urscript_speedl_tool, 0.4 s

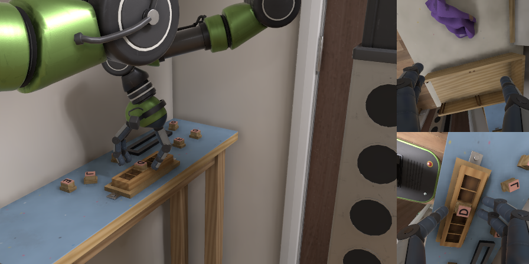R -129 434 927, -14 99 -3, -98 -14 14, 53, tips 0 -34 146, 12 41 147, -12 32 147. L -379 265 294, -4 100 0, -64 -3 77, 126, tips 0 75 145, 12 -74 147, -12 -74 147. Base. Camera 484, 0 37 93, 100 0 0

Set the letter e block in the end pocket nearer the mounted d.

speedl(in_tool([0.004, 0.005, -0.026, -0.02, 0.01, 0.00]), a=5) # right
rq_move(158) # right
set_thumb([0.000, 0.003, 0.000]) # right
set_index([0.000, -0.014, 0.000]) # right
set_middle([0.000, 0.000, 0.000]) # right
speedl(in_tool([0.000, 0.000, 0.000, 0.00, 0.00, 0.00]), a=5) # left
rq_move(0) # left
set_thumb([0.000, 0.000, 0.000]) # left
set_index([0.000, 0.000, 0.000]) # left
set_middle([0.000, 0.000, 0.000]) # left
set_base([0.000, 0.000, 0.000])
